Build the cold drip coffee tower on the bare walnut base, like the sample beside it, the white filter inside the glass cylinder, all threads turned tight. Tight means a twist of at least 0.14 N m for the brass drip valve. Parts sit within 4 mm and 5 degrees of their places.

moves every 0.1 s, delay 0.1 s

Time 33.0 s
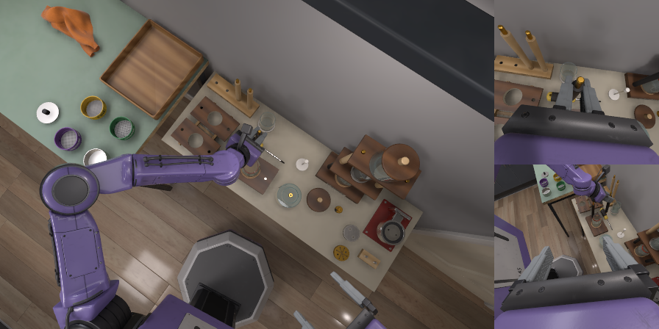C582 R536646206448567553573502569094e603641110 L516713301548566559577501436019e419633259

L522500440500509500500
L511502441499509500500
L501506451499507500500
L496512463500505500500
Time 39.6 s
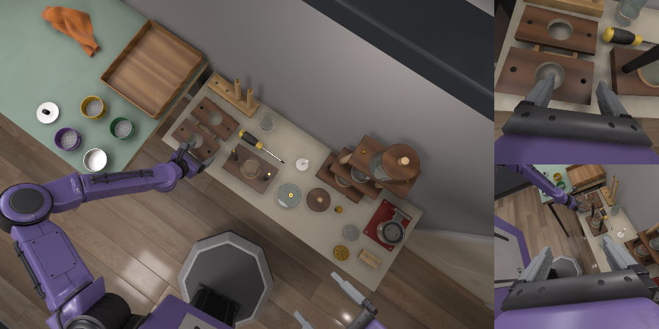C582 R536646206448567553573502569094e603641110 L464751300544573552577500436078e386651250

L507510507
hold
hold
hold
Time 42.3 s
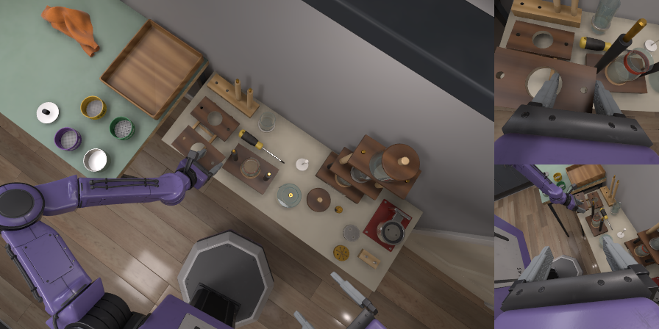C582 R536646206448567553573502569094e603641110 L474731286544573552577500436064e385638248

L531452473500497500500
L536454478500497500500
L541457482500497500500
L546466489500497500500
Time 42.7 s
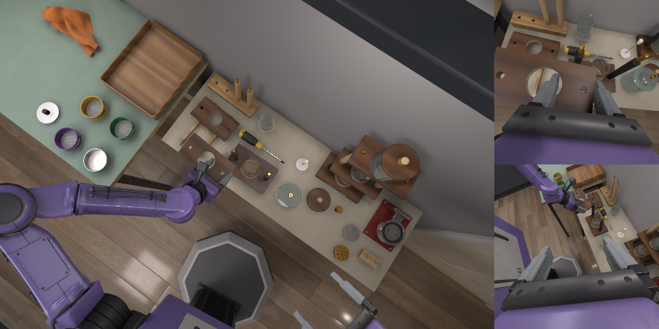C582 R535646206448567553573502569094e603641110 L485715277542573554579500439064e394627250

L551475495500496500500
L556486501
L558494505501497500500
L553502506500498500500
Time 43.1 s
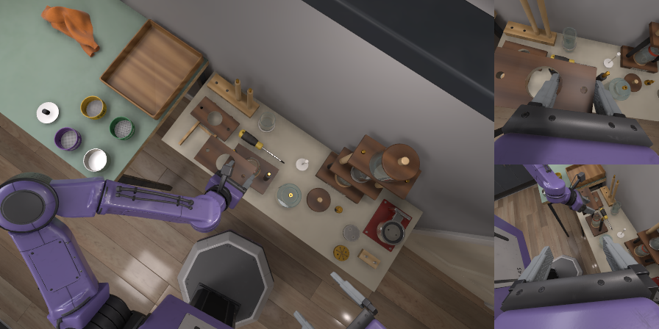C582 R536646206448567553573502569094e603641110 L503707275539574555582500443064e414621254

L543508506500498499500
L527514505500499499500
L513518503
L503515502
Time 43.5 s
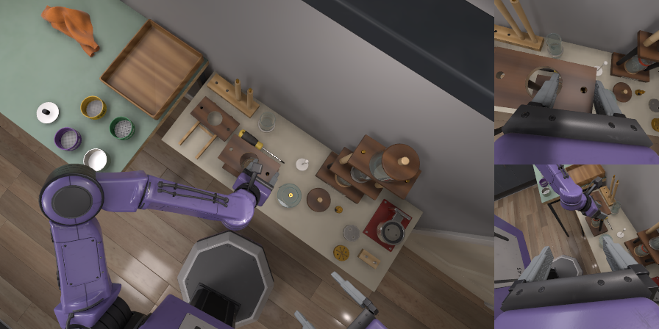C582 R536646206448567553573502569094e603641110 L518710277538574556583500445064e427624256

hold
hold
hold
hold
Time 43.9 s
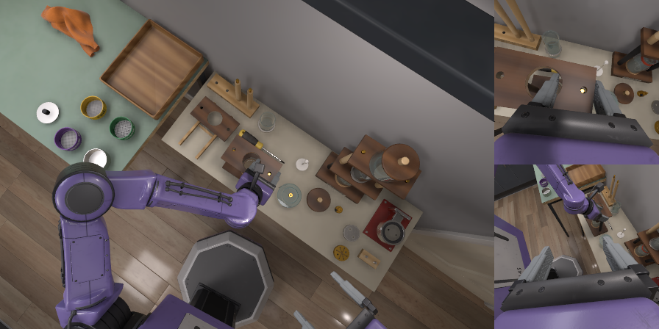C582 R536646206448567553573502569094e603641110 L518713277538573556583500444064e428626257

L499501500499499500500
L499502500497499499500
L499503500496499498500
L500504500
L500505500
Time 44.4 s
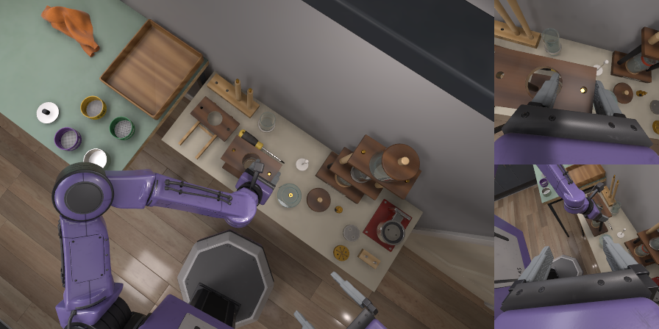C582 R536646206448567553573502569094e603641110 L518714277538575554584497445064e427627257

L500506500
L500506500
L500506500
L500506500
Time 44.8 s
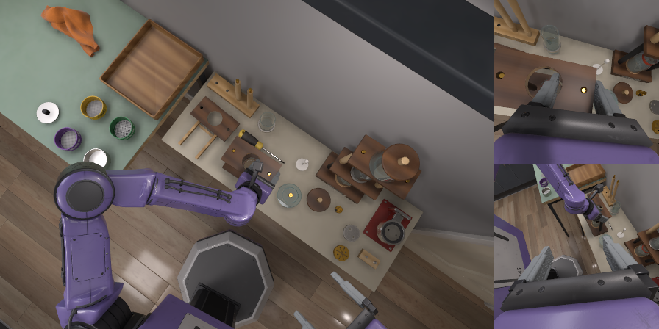C582 R536646206448567553573502569094e603641110 L518716278539575554584496445064e427628258

L499506500
L499506500
L500505500
L500506500
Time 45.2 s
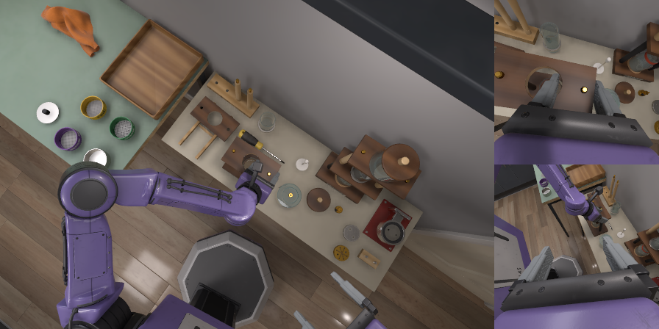C582 R536646206448567553573502569094e603641110 L518718278539575554584496445064e428630258

L500506499
L499506499
L500505500
L500504500
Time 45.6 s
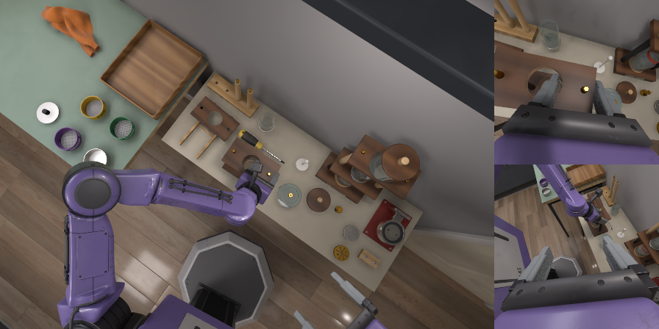C582 R536646206448567553573502569094e603641110 L518720277539575554584496446064e429631259

hold
hold
L500500500500500500500
hold
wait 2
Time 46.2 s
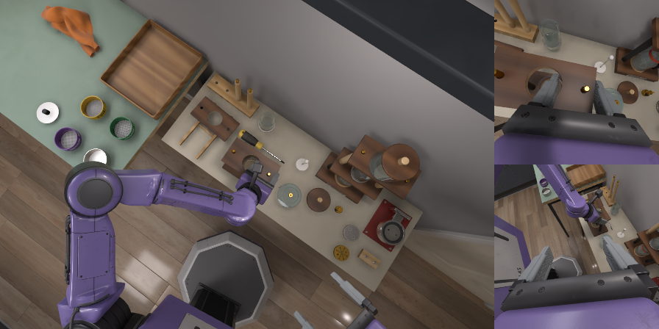C582 R536646206448567553573502569094e603641110 L518721277538575554584497446064e429631259

hold
hold
L500500500499500500514
hold
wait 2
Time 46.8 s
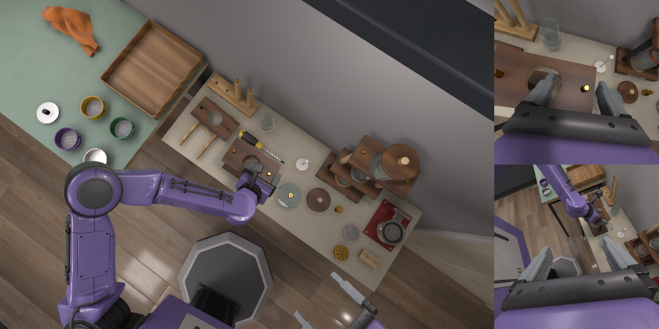C582 R536646206448567553573502569094e603641110 L518721277538575554584497446078e429631259

hold
hold
L495491494
L491481488
L488473483
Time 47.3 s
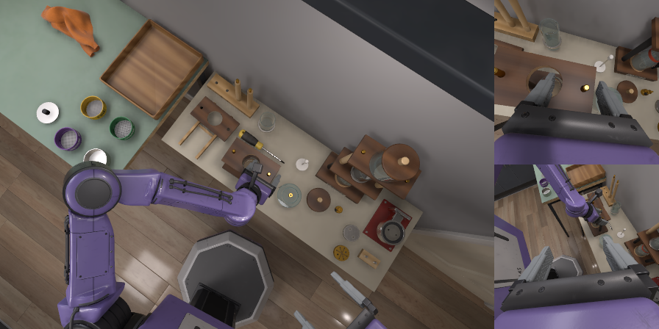C582 R536646206448567553573502569094e603641110 L517718276538575554584496445078e427629258

L488472483
L496478496
L505487513500501501500
L514496532500502501500
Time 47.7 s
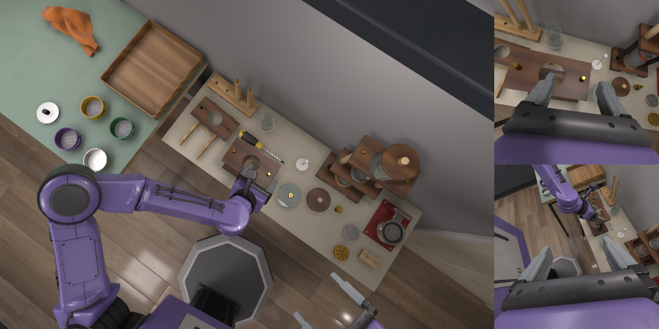C582 R535646206448567553573502569094e603641110 L514710273538575554584497445078e423624256

L517502546500502501500
L514508553499502501500
L508513554499502501500
L502523551500502501500
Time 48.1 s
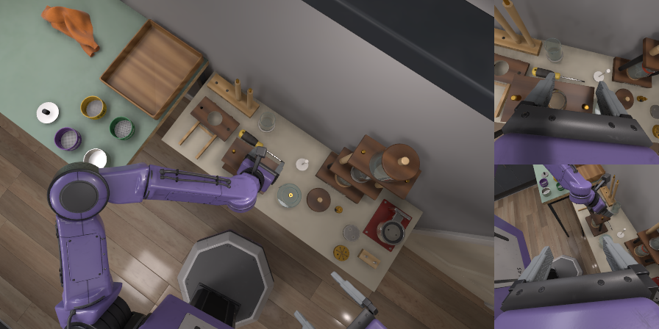C582 R536646206448567553573502569094e603641110 L520712290538576552582497443078e426628258

L498531547500501501500
L497533543
L497529541500500501500
L498521543500500501500
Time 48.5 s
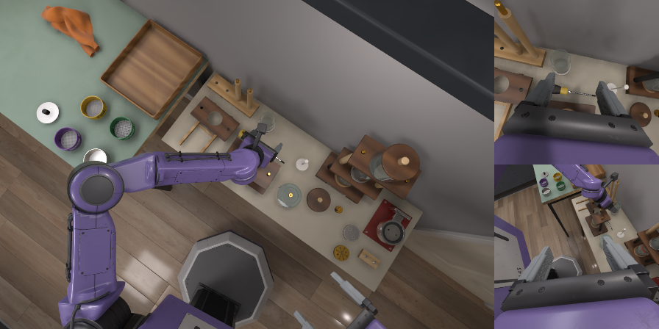C582 R536646206448567553573502569094e603641110 L519722306538577551582498443078e429637260

L499513545500500501500
L500509541500500501500
L501509533
L501507520
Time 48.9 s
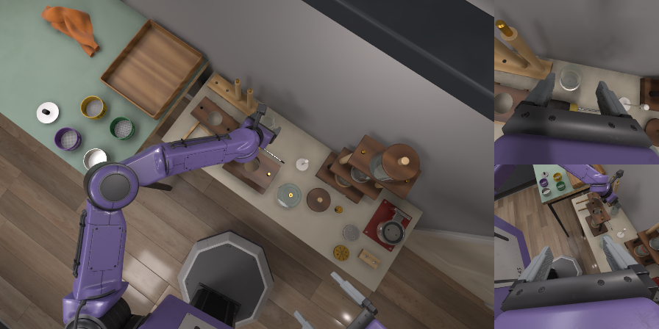C582 R536646206448567553573502569094e603641110 L519727321537578551582499443078e433643261

hold
hold
hold
L501509503500500500496
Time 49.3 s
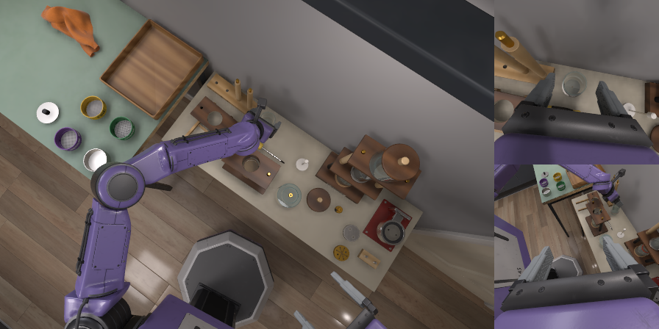C582 R536646206448567553573502569094e603641110 L520728323537578551582499442078e434644261

L503519506
L505528508500500501500
L506529508
L505528507
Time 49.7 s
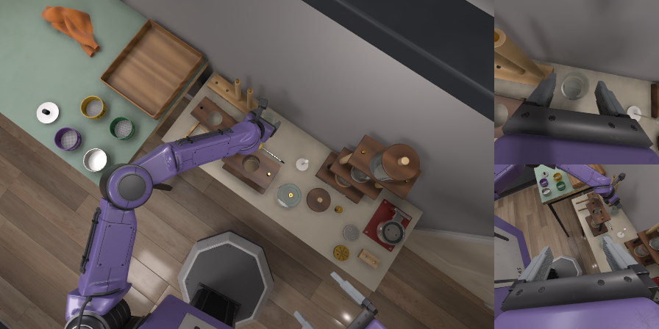C582 R536646206448567553573502569094e603641110 L521736325536578551582500442074e439650261

L504523505
L502515503
hold
hold
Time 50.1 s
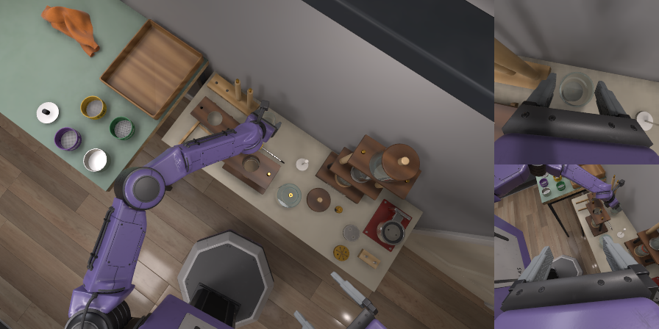C582 R536646206448567553573502569094e603641110 L522742327536578551582500443074e442655260

hold
L500500500500500500460
L500500500500500500460
L500500500500500500460
L500500500500500500490
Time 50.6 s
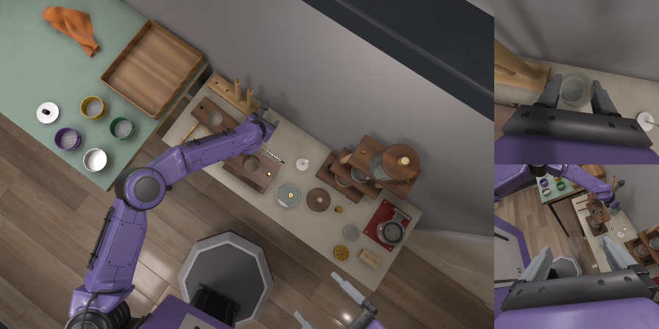C582 R536646206448567553573502569094e603641110 L522742327536578551582500442055e442656260

L500500500500500500490
L500500500500500500490
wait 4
L500489500
L499477498
L498463491
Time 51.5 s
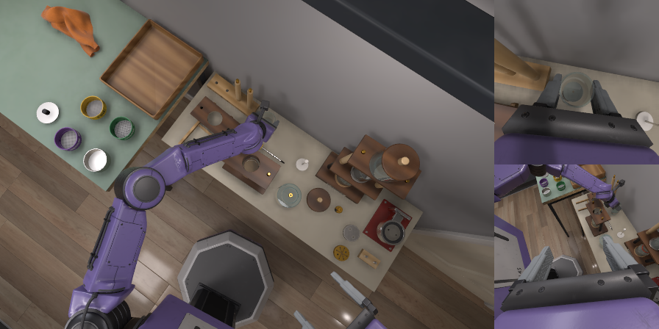C582 R536646206448567553573502569094e603641110 L522739327536578551582500442055e441653260

L496456482
L494451473500502500500
L492448469500503500500
L491446468500503500500e472456494
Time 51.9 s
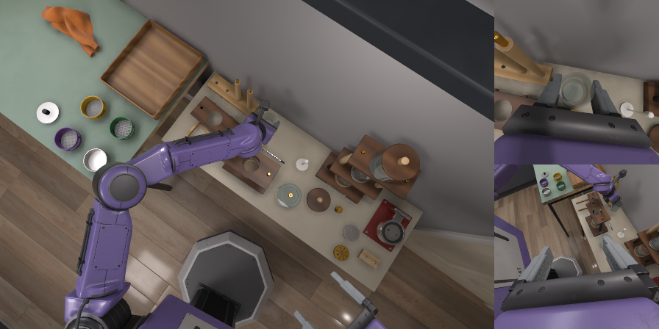C582 R536646206448567553573502569094e603641110 L520723319537578551581500441055e433640260

L492444469499503500500
L493445471499503500500
L493447472499503500500
L492457472
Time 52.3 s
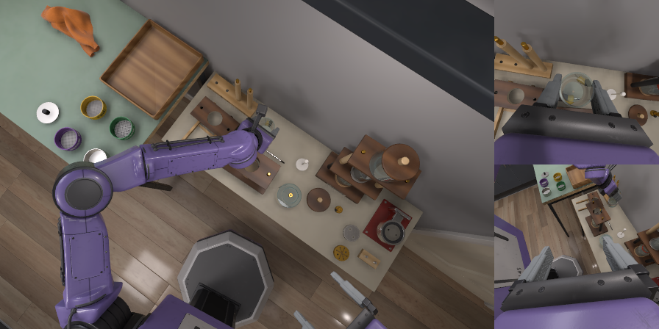C582 R536646206448567553573502569094e603641110 L518704309539578549579500438055e423626257

L490467469500502500500
L484482461500502500500
L480492454
L479501454
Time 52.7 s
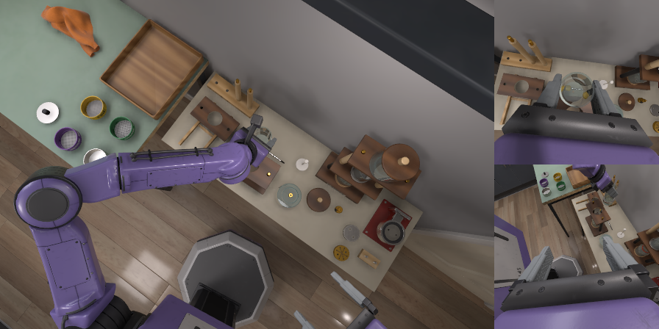C582 R536646206448567553572502569094e603641110 L512695296540577549577500437055e414620253

L481507461499501500500
L487515475
L494520487
L499516496
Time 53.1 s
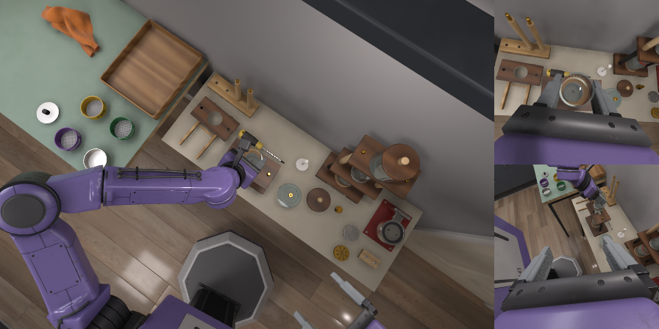C582 R535646206448567553573502569094e603641110 L507699285541578548577499436055e410620252

hold
hold
hold
hold
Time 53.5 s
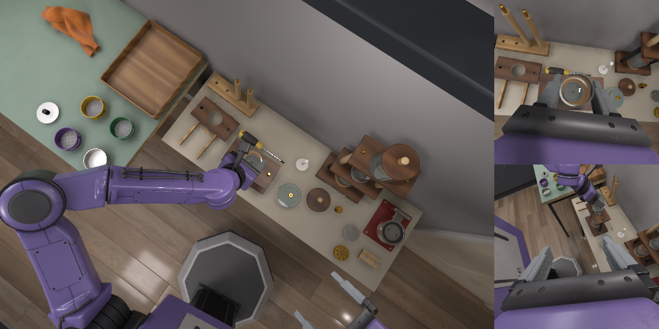C582 R536646206448567553573502569094e603641110 L507701285541578548577499436055e410621253

hold
L499501500
L499503500501500501500
L499505499
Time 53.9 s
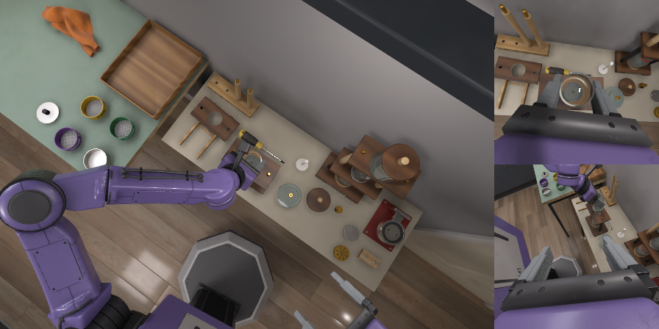C582 R536646206448567553573502569094e603641110 L507702285540578548577500436055e410621253

L499506499
L499507499
L500507500
L500507500
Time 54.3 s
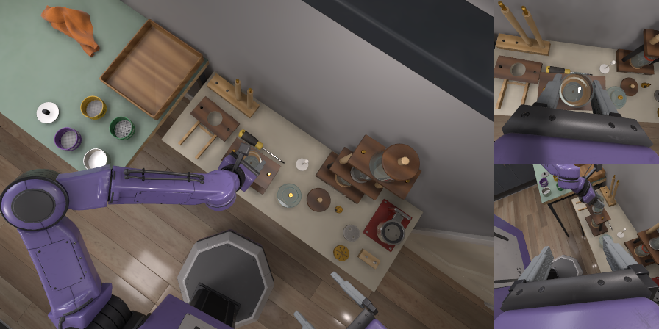C582 R536646206448567553573502569094e603641110 L507704285540578548577501436055e411622254

L500506500
L500506500
L500506500
L500507500
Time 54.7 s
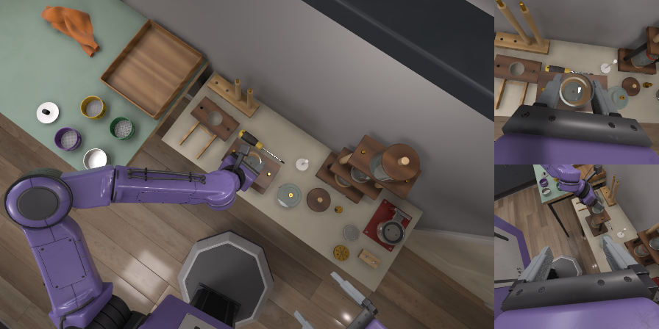C582 R536646206448567553573502569094e603641110 L507706285540578549577501436055e412623254

L500507500
L500505500
hold
hold
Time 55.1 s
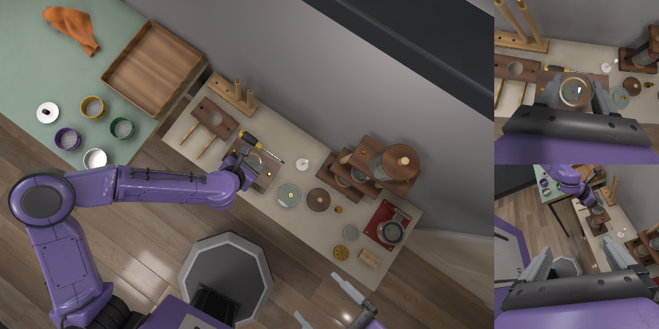C582 R535646206448567553573502569094e603641110 L507708285540578549577500436055e412624255

hold
L500500501500500500500
hold
hold
L500500500
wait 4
L500500500500500500519
hold
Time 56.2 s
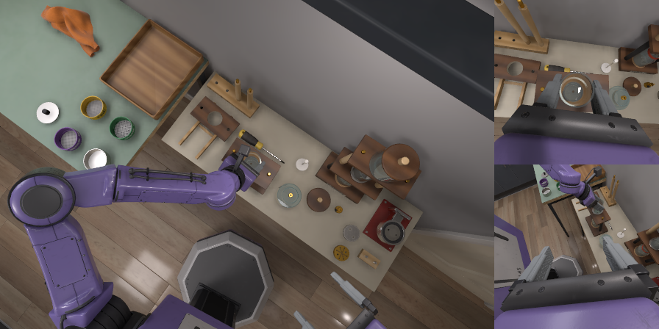C582 R536646206448567553573502569094e603641110 L507708285540578549577500436055e412624255

hold
hold
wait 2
L495491494
L490482488
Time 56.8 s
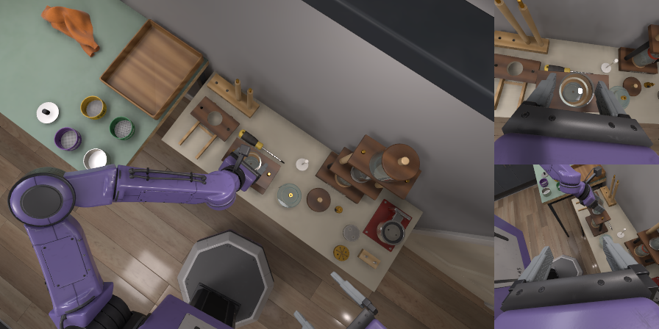C582 R536646206448567553573502569094e603641110 L507708285540578548577500436074e412623255

L486473483
L487472481
L501477479500499500500
L518485477501497499500
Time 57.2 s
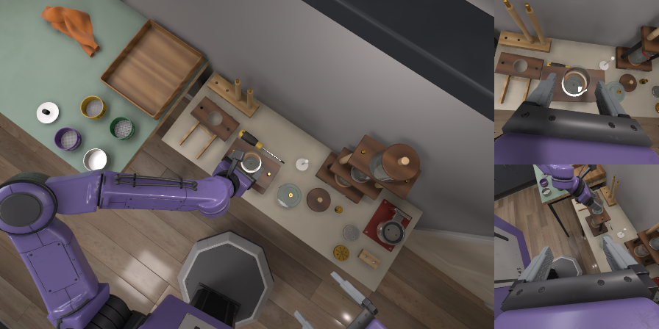C582 R535646206448567553573502569094e603641110 L503699279540577549577500436074e405619251

L535493475502496499500
L544500474503495498500
L543506479504495498500
L537514487504495497500
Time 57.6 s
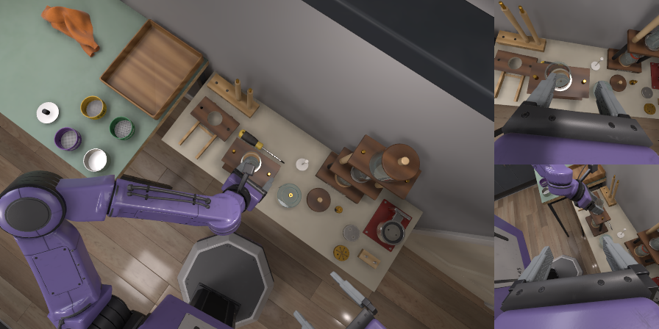C582 R536646206448567553573502569094e603641110 L514697271539576553580501440074e422615252

L531523500503495497500
L530530511503495497500
L535531520503496497500
L541529524504496497500
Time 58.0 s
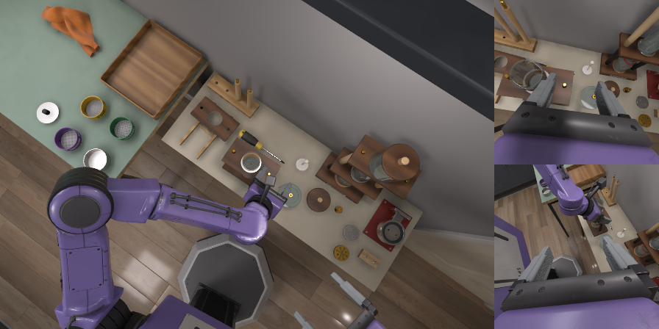C582 R535646206448567553573502569094e603641110 L526705271538572558584501445074e438621254

L547526524503496498500
L548526519503497498500
L542529513503497498500
L533533507502497498500
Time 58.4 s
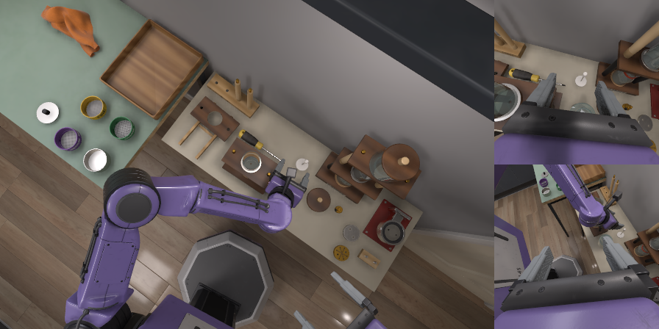C582 R536646206448567553573502569094e603641110 L543714278536569562586500449074e454632253

L519534504502497498500
L509531503
L502521503
L499510502
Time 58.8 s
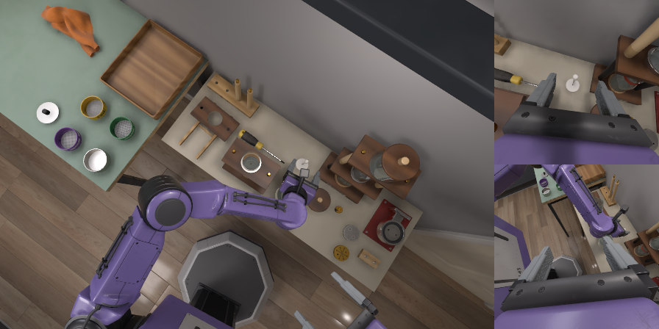C582 R536646206448567553573502569094e603641110 L550726280535567565588500452074e462642251

hold
hold
L500500500
L501501501500500500460
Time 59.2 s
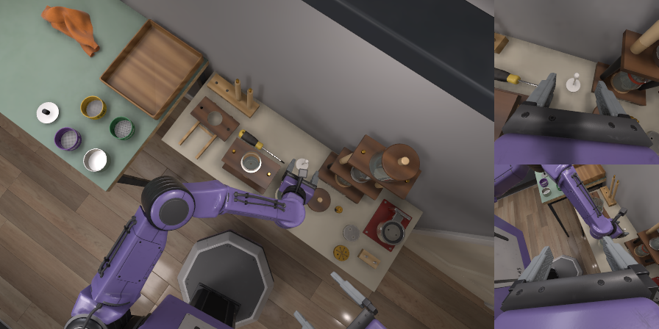C582 R536646206448567553573502569094e603641110 L549727280536567565588500452074e461642252

L504505507
L507511512501500500500
L509515517
L510517519
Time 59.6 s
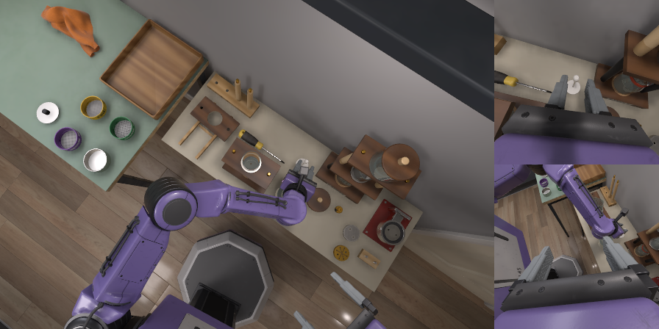C582 R536646206448567553573502569094e603641110 L552730283536567566588500452034e463646251

L509516518
L508515515
L505509509
hold
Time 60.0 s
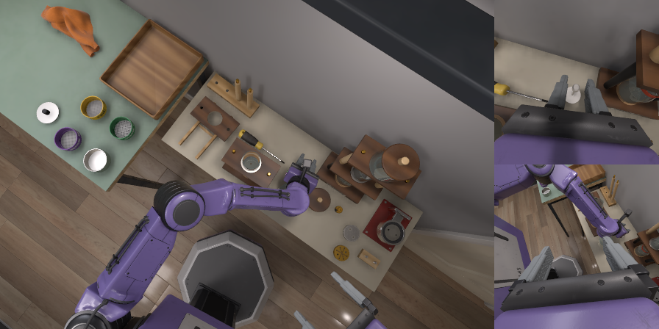C582 R536646206448567553573502569094e603641110 L555736289536566566588500452034e465652250

hold
hold
L500500500500499500466
hold
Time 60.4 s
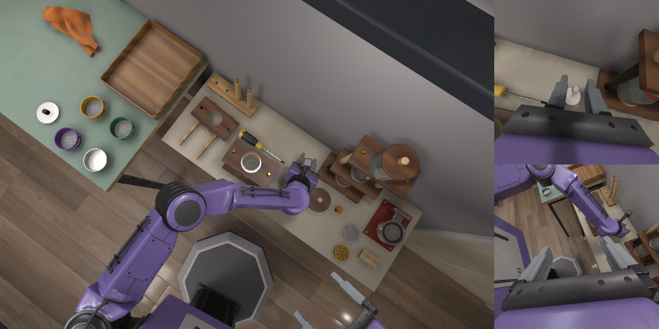C582 R536646206448567553573502569094e603641110 L555736289536566566588500452019e466652250

L500500500
hold
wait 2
L499489500
L497477501e493480503
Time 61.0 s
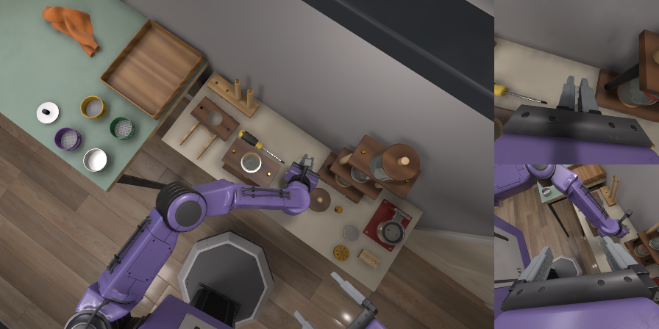C582 R536646206448567553573502569094e603641110 L555736289535566566588500453012e466652250

L491461502e487468506
L484452502e479461508
L477446503500500500500e471457509
L473445504e466456507
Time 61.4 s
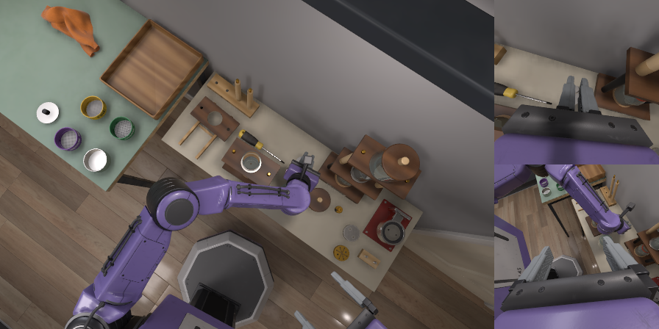C582 R536646206448567553573502569094e603641110 L551722290535566566588500453012e459639252

L471445504
L470445504
L470444502
L470444500
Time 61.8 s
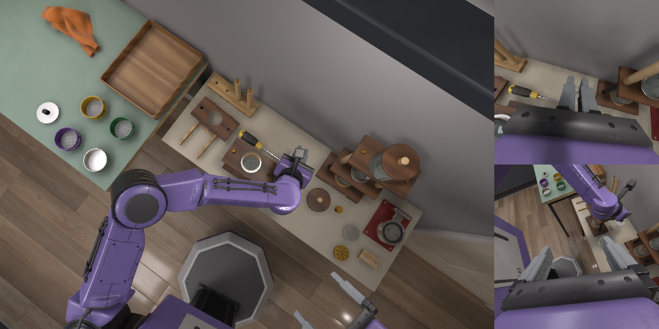C582 R536646206448567553573502569094e603641110 L541703291536566566588500452012e446625254

L470444497
L468446495
L465451493
L462458491
